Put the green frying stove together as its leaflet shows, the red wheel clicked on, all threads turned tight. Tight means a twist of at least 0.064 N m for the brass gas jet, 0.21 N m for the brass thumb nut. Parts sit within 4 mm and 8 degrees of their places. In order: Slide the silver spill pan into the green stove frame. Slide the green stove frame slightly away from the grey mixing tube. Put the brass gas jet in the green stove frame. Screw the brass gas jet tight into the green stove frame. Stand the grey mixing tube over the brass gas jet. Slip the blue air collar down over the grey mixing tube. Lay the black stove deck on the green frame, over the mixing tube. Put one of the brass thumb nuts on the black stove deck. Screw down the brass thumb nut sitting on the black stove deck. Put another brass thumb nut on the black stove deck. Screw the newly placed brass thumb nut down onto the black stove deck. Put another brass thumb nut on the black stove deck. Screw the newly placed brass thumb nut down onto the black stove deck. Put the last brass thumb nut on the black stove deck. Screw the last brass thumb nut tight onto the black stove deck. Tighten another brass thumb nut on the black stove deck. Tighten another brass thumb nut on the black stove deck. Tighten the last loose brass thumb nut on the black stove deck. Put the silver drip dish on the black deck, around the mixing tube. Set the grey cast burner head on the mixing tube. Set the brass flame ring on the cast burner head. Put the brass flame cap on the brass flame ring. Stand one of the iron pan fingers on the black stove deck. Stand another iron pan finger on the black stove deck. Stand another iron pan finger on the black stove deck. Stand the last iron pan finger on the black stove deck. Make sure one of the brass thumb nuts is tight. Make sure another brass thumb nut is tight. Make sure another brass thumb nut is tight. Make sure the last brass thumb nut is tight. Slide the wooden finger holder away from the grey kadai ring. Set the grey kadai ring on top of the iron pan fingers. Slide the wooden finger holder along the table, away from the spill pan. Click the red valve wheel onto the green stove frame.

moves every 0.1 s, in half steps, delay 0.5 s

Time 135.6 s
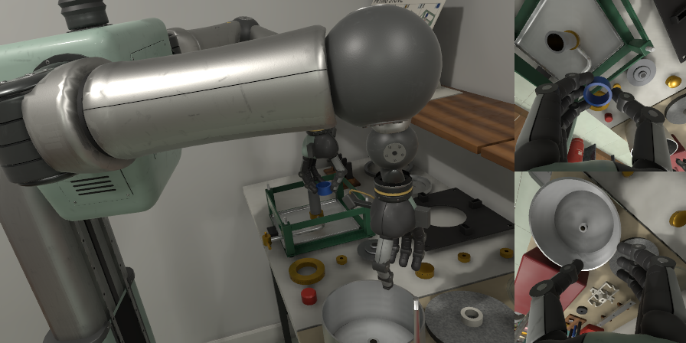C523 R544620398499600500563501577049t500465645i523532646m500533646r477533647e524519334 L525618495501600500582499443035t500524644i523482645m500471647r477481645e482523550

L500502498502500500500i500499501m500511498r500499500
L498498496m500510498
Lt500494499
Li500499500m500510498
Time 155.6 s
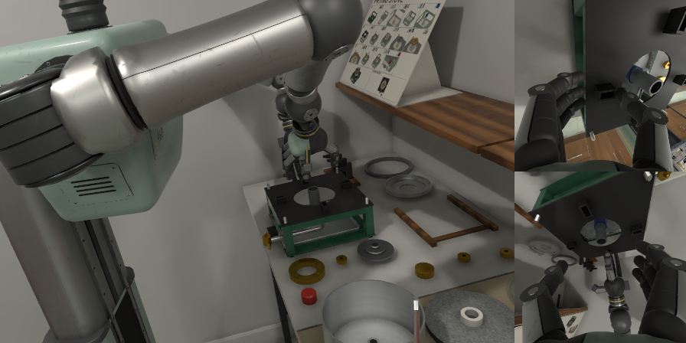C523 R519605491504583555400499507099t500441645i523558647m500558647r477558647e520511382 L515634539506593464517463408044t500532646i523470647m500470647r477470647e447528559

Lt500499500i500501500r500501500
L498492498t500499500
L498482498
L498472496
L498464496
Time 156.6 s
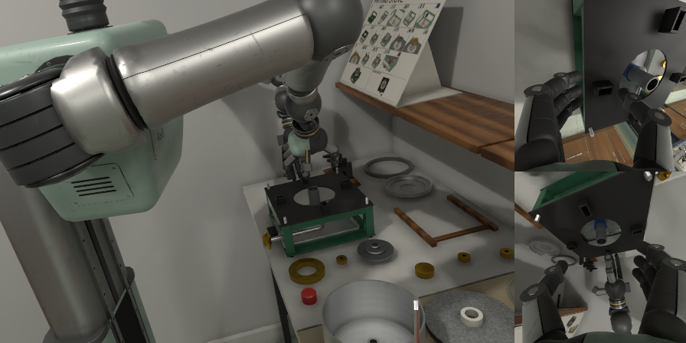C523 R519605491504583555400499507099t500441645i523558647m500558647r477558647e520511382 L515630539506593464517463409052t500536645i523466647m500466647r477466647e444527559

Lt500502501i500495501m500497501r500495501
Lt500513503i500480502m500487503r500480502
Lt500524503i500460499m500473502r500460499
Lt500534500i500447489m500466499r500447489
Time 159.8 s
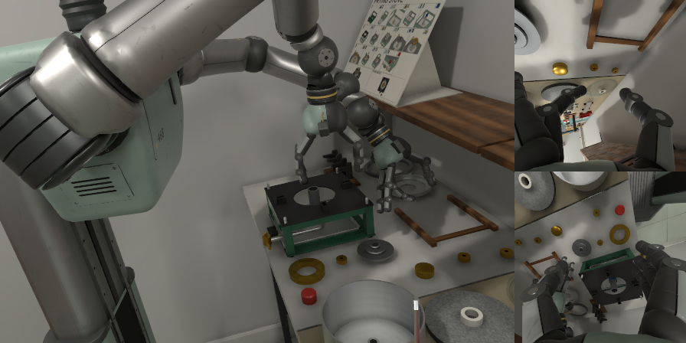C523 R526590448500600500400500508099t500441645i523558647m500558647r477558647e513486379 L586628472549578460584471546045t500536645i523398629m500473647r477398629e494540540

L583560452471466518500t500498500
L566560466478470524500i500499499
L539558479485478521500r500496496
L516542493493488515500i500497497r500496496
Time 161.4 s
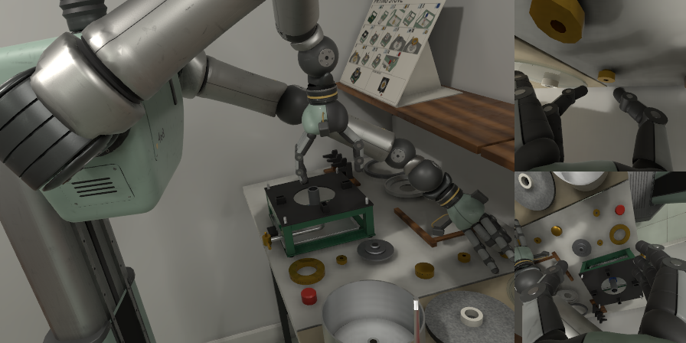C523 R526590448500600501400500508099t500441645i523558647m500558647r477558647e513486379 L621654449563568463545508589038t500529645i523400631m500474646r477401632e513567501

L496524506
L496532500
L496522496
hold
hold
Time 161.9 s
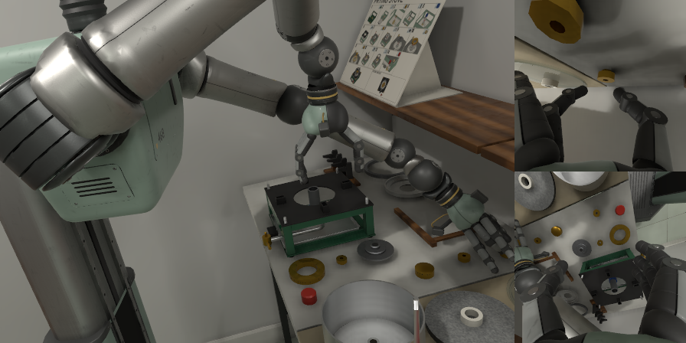C523 R526590448500600501400500508099t500441645i523558647m500558647r477558647e513486379 L620655450563568463545508589038t500529645i523400631m500474646r477401632e513567501

L496502498
Lt500499500i500498498m500501500r500497497
Lt500496500m500504500
hold
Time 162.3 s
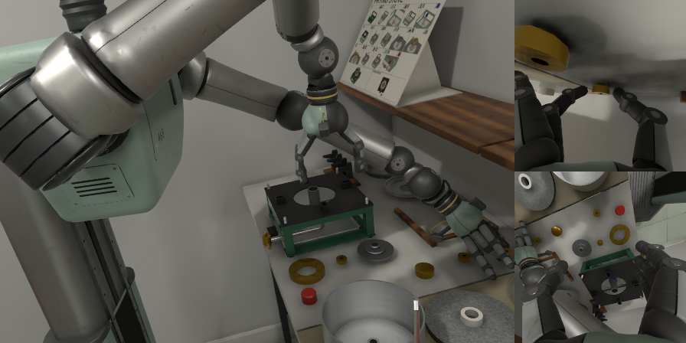C523 R526590447500600501400500508099t500441645i523558647m500558647r477558647e513486379 L620660451564568463545507589037t500528644i523400631m500474646r477401632e513569497

Lm500504500
L494502496500502502500t500496500m500504500
Lm500504500
Lt500496500m500504500
Lt500496500
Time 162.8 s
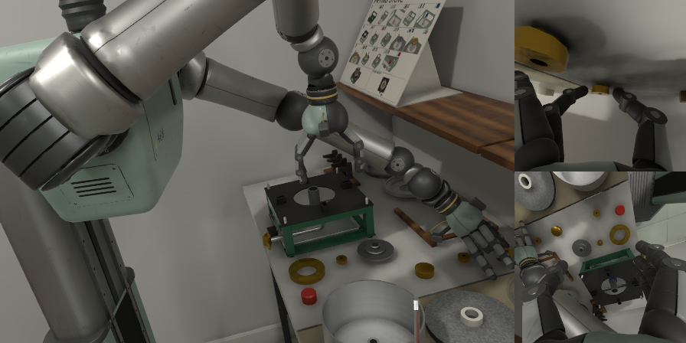C523 R526590448500600500400500508099t500441645i523558647m500558647r477558647e513486379 L621660451564568463545507589033t500527644i523400632m500476646r477401633e513570497

Lt500496500
Lt500496500m500499500
Lt500498500m500505499
L496502494t500493498i500500499m500512496r500499499
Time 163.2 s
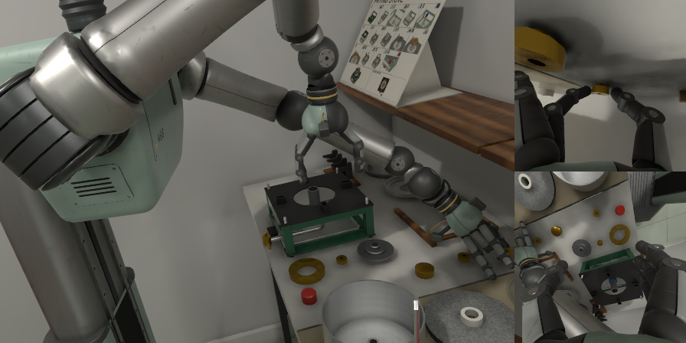C523 R526590448500600500400500508099t500441645i523558647m500558647r477558647e513486379 L621660451563568463545507589027t500525645i523400632m500480646r477401633e513569497

Lt500489496i500503503m500520492r500502502
Lt500488496i500506505r500505504
Lt500488496i500506504m500517493r500506504
Li500506504m500517494r500506504
Li500505503r500505503
Li500507504r500507504
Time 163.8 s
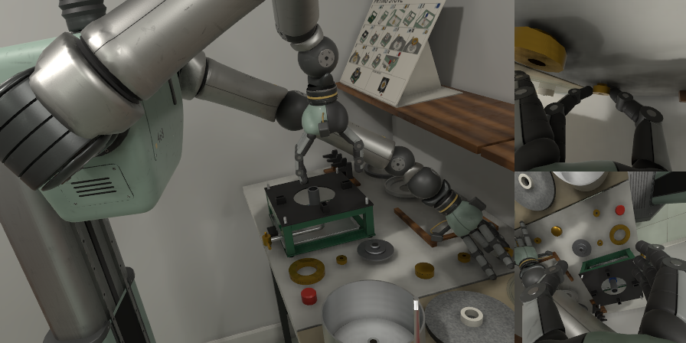C523 R526590448500600500400500508099t500441645i523558647m500558647r477558647e513486379 L621660451563568463545507589022t500523645i523403634m500483646r477403634e513569497

hold
L494496498i500507504m500516494r500507504
L486470505500494502500t500489496i500507504m500515494r500506503
L477438516500486502500t500490497i500507504r500505503
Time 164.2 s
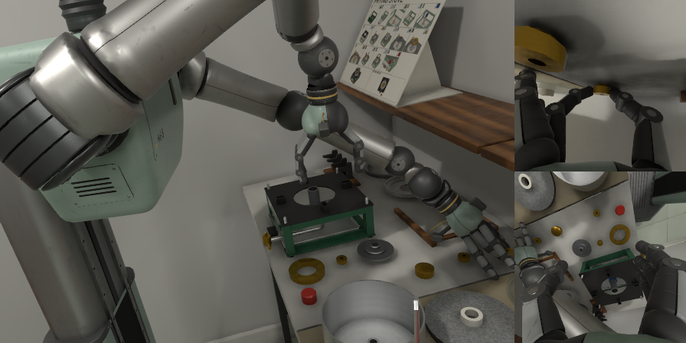C523 R526590448500600500400500508099t500441645i523558647m500558647r477558647e513486379 L621660451563568463545507589021t500522644i523409638m500483646r477410639e513569497

L452428535502478504500t500491498i500506503m500512496r500504502
L426438555503472508500t500492497m500511496r500503501e463466599
L418448570501470510500t500491497i500503501m500512495
R498498496 L421452577501470512500t500490497i500503501m500514495r500502500
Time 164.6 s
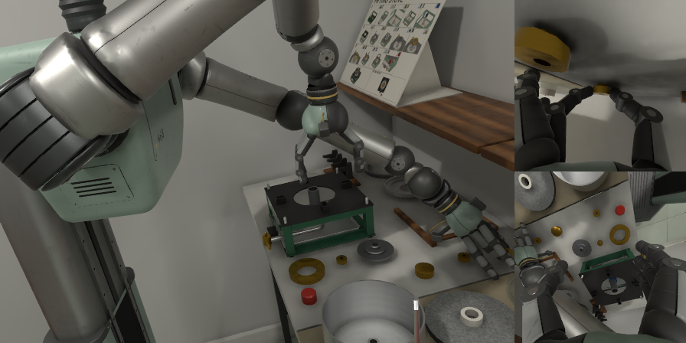C523 R526590447500600501400500508099t500441645i523558647m500558647r477558647e513486379 L619658451563569464544508590021t500522644i523415642m500483646r477417643e512568500

L423454583503472512500
L426456585503474510500
L426456589502472506500
L428456591502472504500
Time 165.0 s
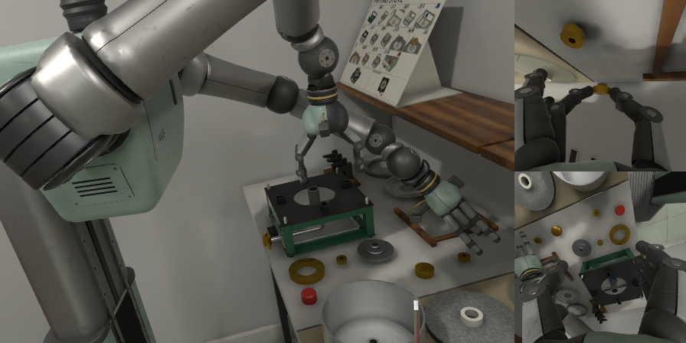C523 R526590448500600500400500508099t500441645i523558647m500558647r477558647e513486379 L606644463565572477524508597022t500522645i523420644m500483646r477422645e503561522

L428458591502472504500
L428458591502472502500e443456546
L428460591504472500500e441452544
L428460591504472500500
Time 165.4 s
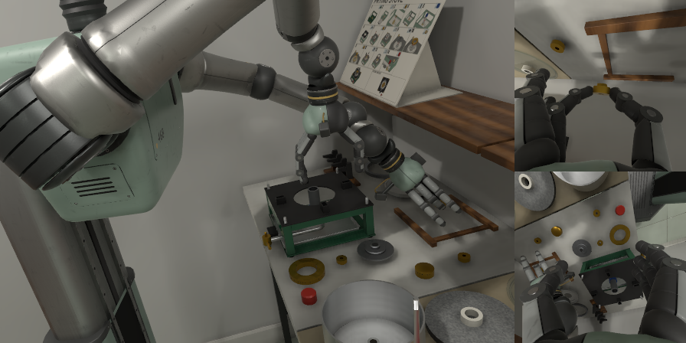C523 R526590447500600501400500508099t500441645i523558647m500558647r477558647e513486379 L590635482564577492503508600021t500522645i523422645m500483646r477423645e491554538

L428462591502472498500
L430462591502472496500
L428466591504470496500
L428472591504468496500t500491497m500513495
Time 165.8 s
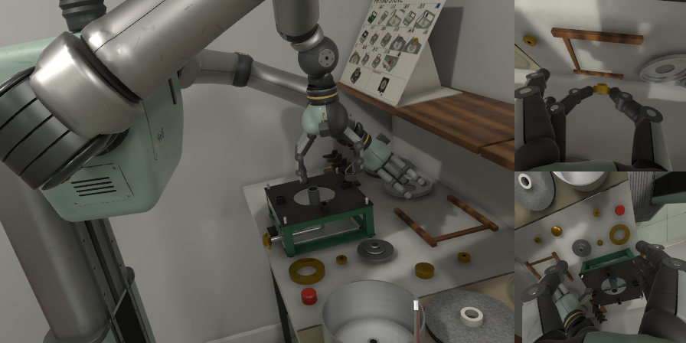C523 R526590448500600500400500508099t500441645i523558647m500558647r477558647e513486379 L574626503563577507481506598021t500522645i523422645m500483646r477423645e476544550

L430486591503466492500
L432502587505464490500
L448526564505470490500t500493498m500511496
L470542534503478490500t500495499m500507498
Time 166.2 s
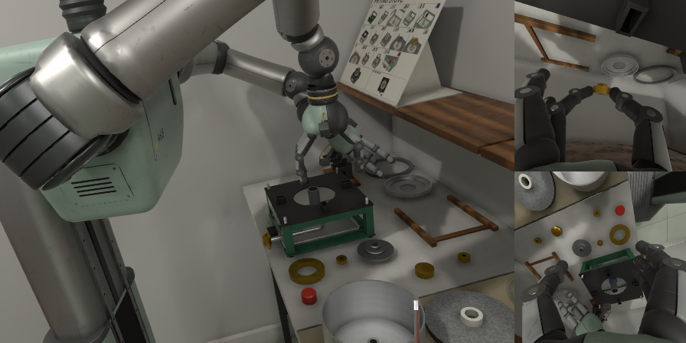C523 R526590448500600500400500508099t500441645i523558647m500558647r477558647e513486379 L558618524562575522461505592021t500522645i523422645m500483646r477423645e460533557

L487532515502488494500t500496499i500497499m500505498r500496499
L496512502t500496499i500494497r500494498
Li500493497r500493497
L496496496
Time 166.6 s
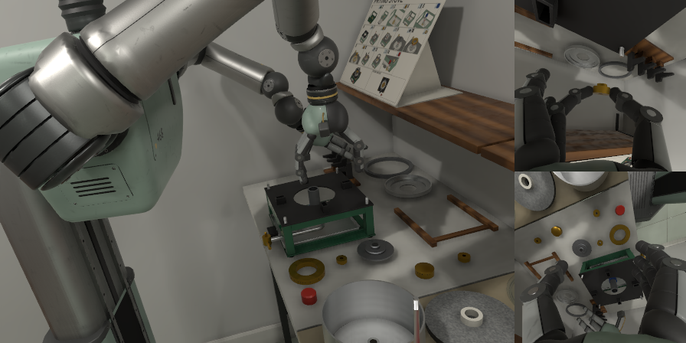C523 R526590447500600501400500508099t500441645i523558647m500558647r477558647e513486379 L544619542559570540439506579022t500522645i523422645m500483646r477423645e449527559

Li500497498m500507498
hold
L498504498
L498516500502498500500i500501500r500501500
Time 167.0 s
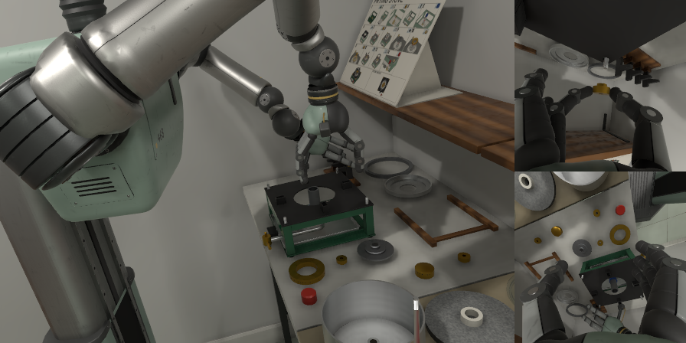C523 R526590448500600500400500508099t500441645i523558647m500558647r477558647e513486379 L542623544559568543435507576023t500522645i523418643m500482646r477417643e449528559

L496522500
L494522500502500498500
L494516500
L496506498
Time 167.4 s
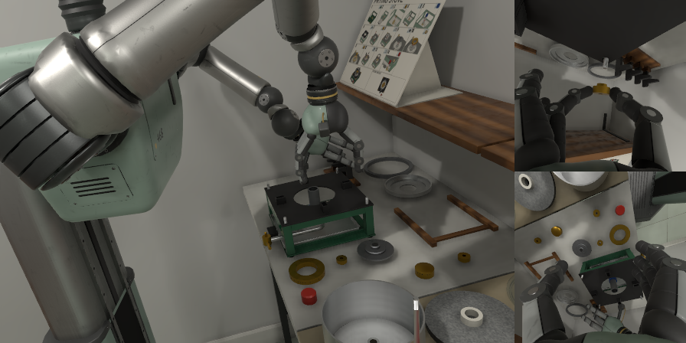C523 R526590448500600501400500508099t500441645i523558647m500558647r477558647e513486379 L542624544559568543436507576023t500522645i523415641m500482646r477415642e449528559

L498500498
hold
hold
hold
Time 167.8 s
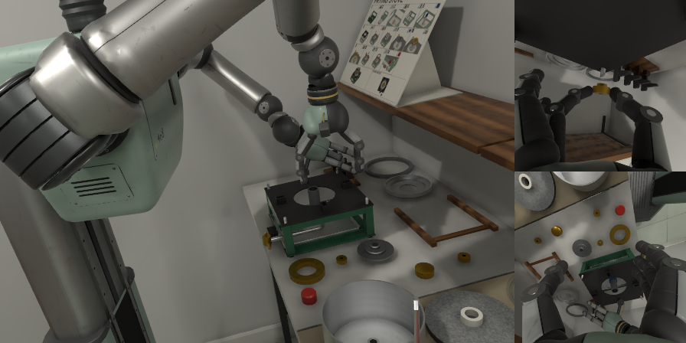C523 R526590448500600500400500508099t500441645i523558647m500558647r477558647e513486379 L541628545559567545435507576023t500522645i523417642m500482646r477416642e451531558

L496498496
L496500494
L496504496
L498508498
L498508498
L498508498
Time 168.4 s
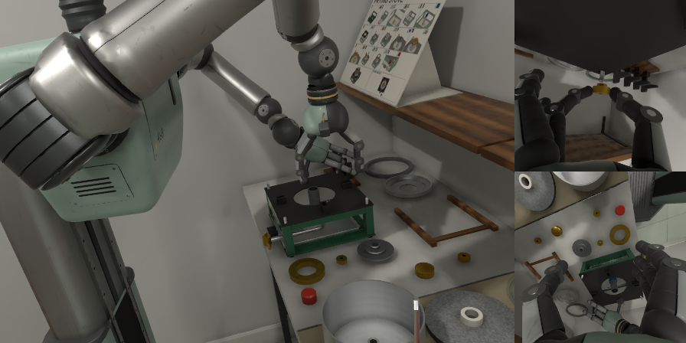C523 R526590447500600500400500508099t500441645i523558647m500558647r477558647e513486379 L541629545559567545435507576023t500522645i523417642m500482646r477416642e451531558

L498508498
L498508498
L498508498
L496506498
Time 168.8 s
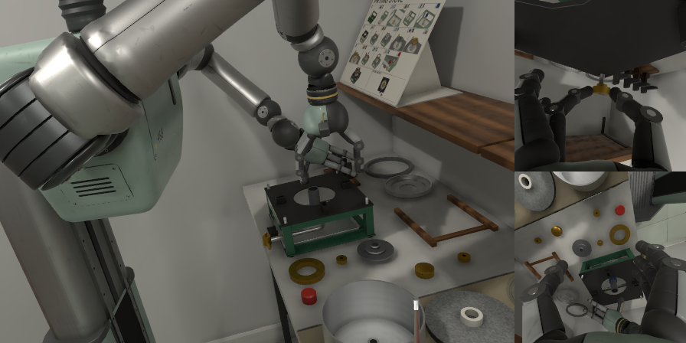C523 R526590447500600501400500508099t500441645i523558647m500558647r477558647e513486379 L541631545559567545435507576023t500522645i523417642m500482646r477416642e452532558

hold
L498498498t500494498i500500501m500509497r500500501
Li500501501r500502501
Li500503502m500508498r500503502
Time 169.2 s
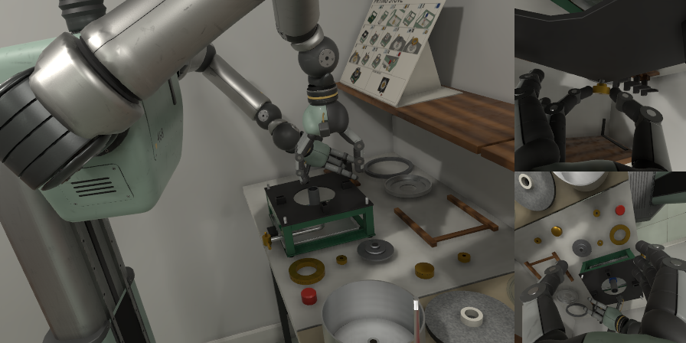C523 R526590447500600501400500508099t500441645i523558647m500558647r477558647e513486379 L541632544559567545435507576023t500522645i523417642m500482646r477416642e452533558

hold
hold
hold
L500496498491502511500t500496499i500499500m500507498
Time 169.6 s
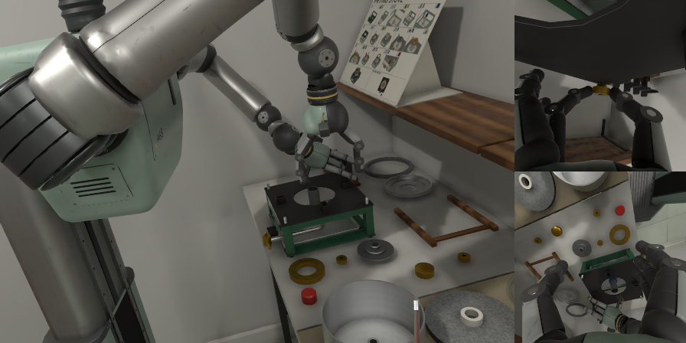C523 R526590447500600501400500508099t500441645i523558647m500558647r477558647e513486379 L541633544559567545435506576022t500522645i523416642m500482646r477416642e453533558

L502496500484502523500i500498499r500498499
L502496502480500527500t500495499m500508498
L502496502480498529500t500494498i500501500m500510497r500500499
L502496504478498532500t500493498i500503501m500511497r500502501
L502496504478500532500t500492498m500512496r500503501
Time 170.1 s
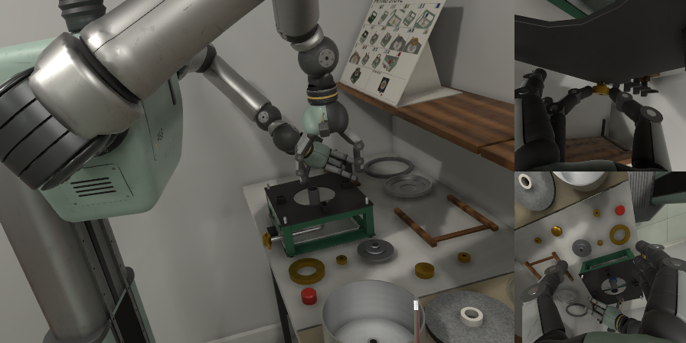C523 R526590447500600500400500508099t500441645i523558647m500558647r477558647e513486379 L541633544558568544435507576022t500522644i523419644m500482646r477419644e452532558

L502496504478500530500t500491497i500503501m500513495r500503502
L502496504478500530500i500502501m500514495
L502498504480500531500i500502501m500513495r500502501
L502498504480500531500
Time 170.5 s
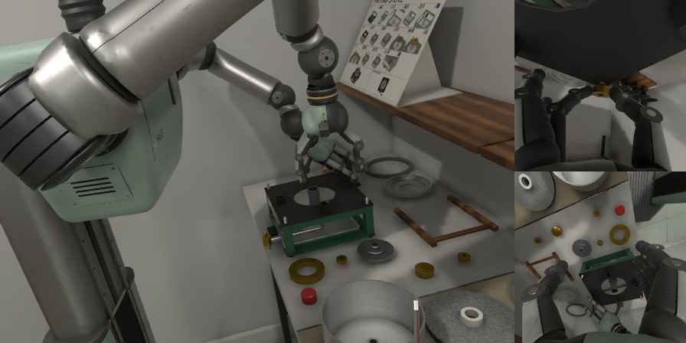C523 R526590447500600501400500508099t500441645i523558647m500558647r477558647e513486379 L542633545543584532434505575022t500522645i523418643m500482646r477418643e456532558

L502498504480498531500
L502498504480498529500m500515495
L500498502485500519500t500491497m500517494
hold
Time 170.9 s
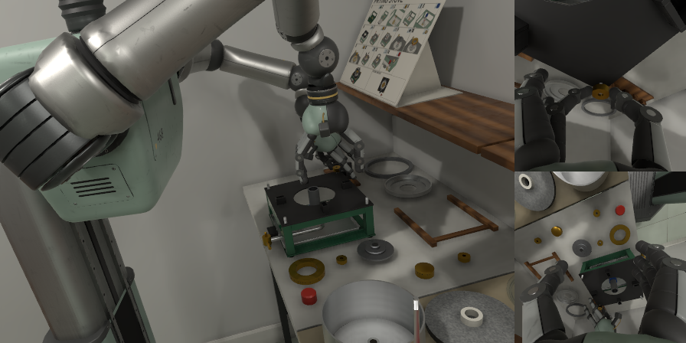C523 R526590447500600501400500508099t500441645i523558647m500558647r477558647e513486379 L542632545523596516434503575022t500521644i523421644m500482646r477421645e463535556

L498498500500500502500
hold
hold
Lm500512496
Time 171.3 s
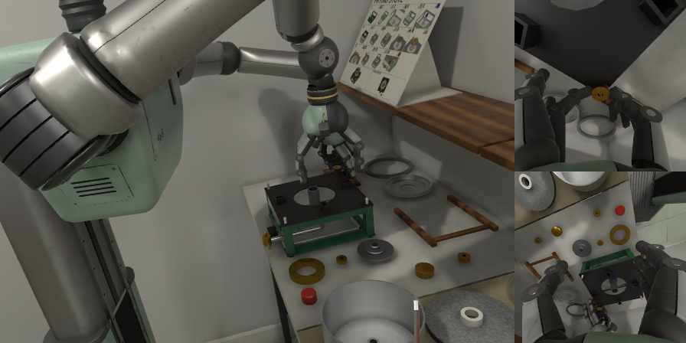C523 R526590447500600501400500508099t500441645i523558647m500558647r477558647e513486379 L542632545502600501433500574021t500521644i523422645m500482646r477422645e473538552

Lt500497500m500509498r500501500
Lt500516506i500502501m500489505r500502501
Lt500538505i500503501m500464505r500503501
Lt500547502i500504502m500456503
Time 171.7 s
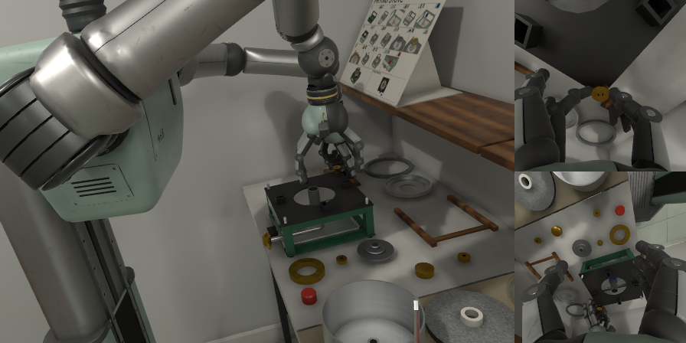C523 R526590447500600501400500508099t500441645i523558647m500558647r477558647e513486379 L542632545500600500433500574022t500521644i523422645m500482646r477422645e473539552

L498498496t500543497m500463499r500502501
Lt500528495m500478496
Lt500515495m500483495
Lt500507497
Lt500503498i500499499m500497498r500499499
Lt500505497i500501500m500506502r500502500
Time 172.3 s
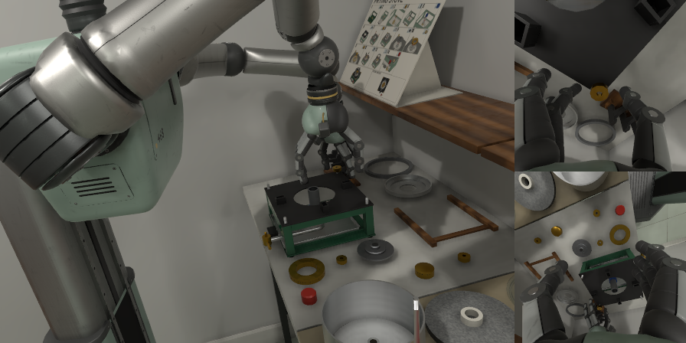C523 R526590448500600500400500508099t500441645i523558647m500558647r477558647e513486379 L542633546500600500433500574089t500554650i523425646m500448652r477425646e473539552

Lt500489504i500508503m500508503r500508503
Lt500488505m500508503
Lt500488505i500508503m500509503r500508503
Lt500490503i500509502m500509502r500508502
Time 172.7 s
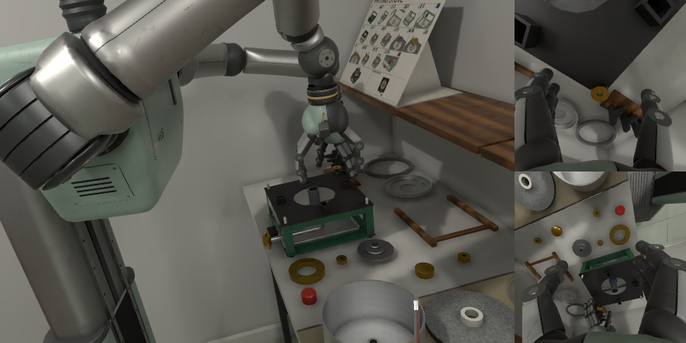C523 R526590447500600501400500508099t500441645i523558647m500558647r477558647e513486379 L542632545500600500433500574126t500574646i523426647m500428647r477426647e473539552

Lt500494501i500509502m500509501r500509502
Lt500496501i500509502m500509502r500509502
Lt500496501i500509502m500509502r500509502
Lt500495501i500509502m500509501r500509502
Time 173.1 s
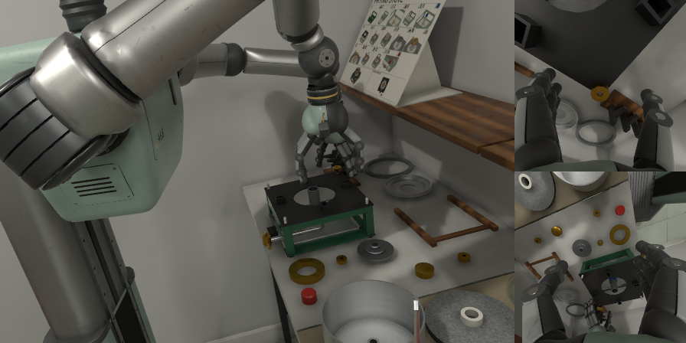C523 R526590448500600500400500508099t500441645i523558647m500558647r477558647e513486379 L542633545500600500433500574114t500567648i523432649m500436650r477432649e473539552

Lt500496500i500509501r500509501
Lt500497500i500509501r500509501
Lt500497500i500509501m500504500r500508501
Lt500504498i500494499m500490498r500492498
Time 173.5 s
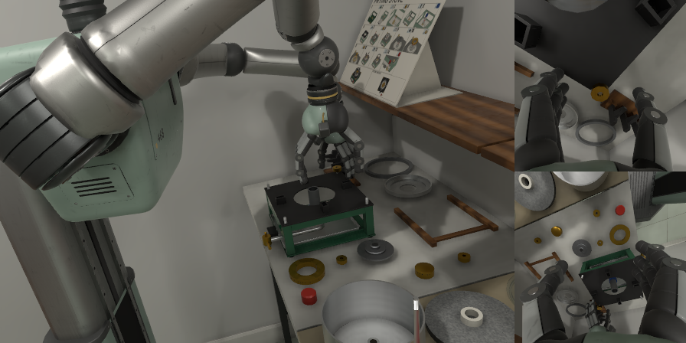C523 R526590447500600500400500508099t500441645i523558647m500558647r477558647e513486379 L542633545500600500433500574097t500560650i523442651m500446652r477441651e473539552

Lt500508494i500482494m500481494r500482494
Lt500505494i500485494m500485494r500485494
Lt500499496i500494495m500495496r500495496
Lt500493498i500504498m500504498r500505498
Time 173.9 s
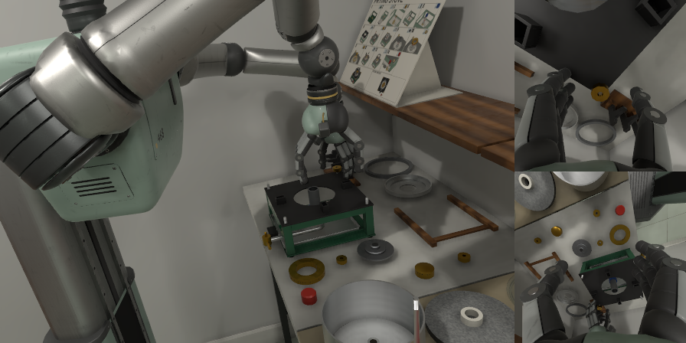C523 R526590447500600501400500508099t500441645i523558647m500558647r477558647e513486379 L542632545500600500433500574085t500556651i523451653m500454653r477451652e473539552

Lt500490499i500509499m500509499r500509499
Lt500489499i500510499m500510499r500510499
Li500511500m500511500r500510500
Lt500495500i500511500m500511500r500511500
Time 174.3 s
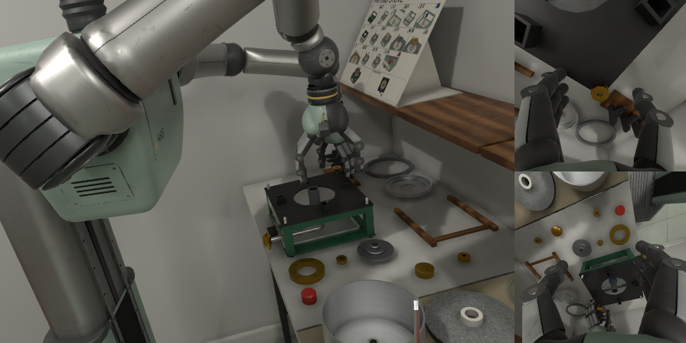C523 R526590448500600500400500508099t500441645i523558647m500558647r477558647e513486379 L542633545500600500433500574103t500561646i523439648m500440648r477439648e473539552

Lt500497500i500511500m500511500r500512500
Lt500495500i500512500m500512500r500512500
Lt500493500i500512500m500512500r500512500
Lt500492500i500512500m500512500r500512500
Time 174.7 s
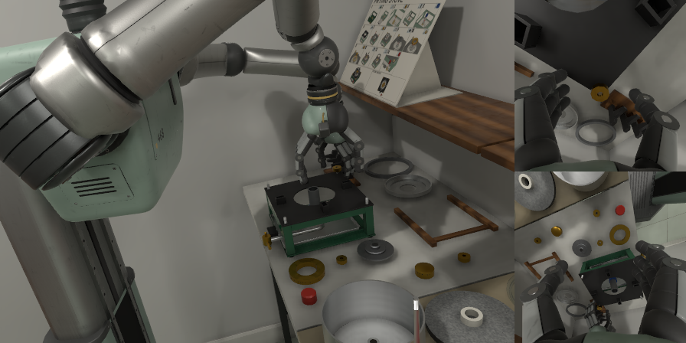C523 R526590447500600500400500508099t500441645i523558647m500558647r477558647e513486379 L542633545500600500433500574086t500552645i523447647m500448647r477447647e473539552

Lt500491500i500512500m500510500r500511500
Lt500490500i500505500m500505500r500505500
Lt500489500i500505500m500504500r500505500
Lt500492500i500501500m500501500r500501500
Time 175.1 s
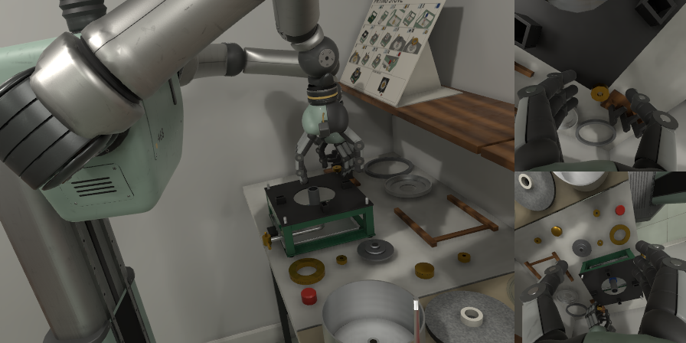C523 R526590448500600500400500508099t500441645i523558647m500558647r477558647e513486379 L542633545500600500433500574066t500546645i523461647m500462647r477462647e473539552

Lt500497499i500504499m500504499r500504499
Lt500499500i500501500m500501500r500501500
Lt500497500i500501500
Lt500498500
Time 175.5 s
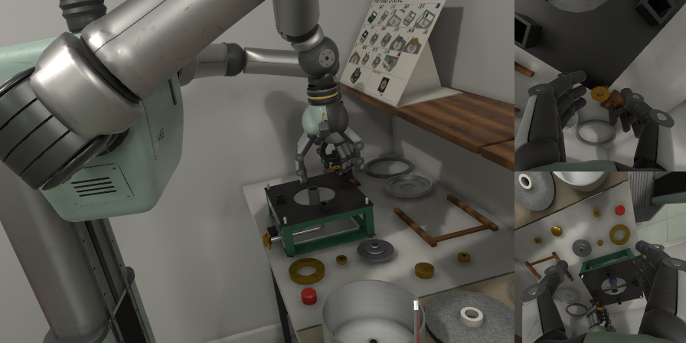C523 R526590447500600500400500508099t500441645i523558647m500558647r477558647e513486379 L542633545500600500433500574047t500537645i523472647m500473647r477472647e473539552

Lt500493498i500503499m500503499r500503499
Lt500498500i500501500m500501500r500501500
hold
Lt500496500i500502500m500502500r500502500
Lt500499500i500499500m500499500r500499500
Lt500499500
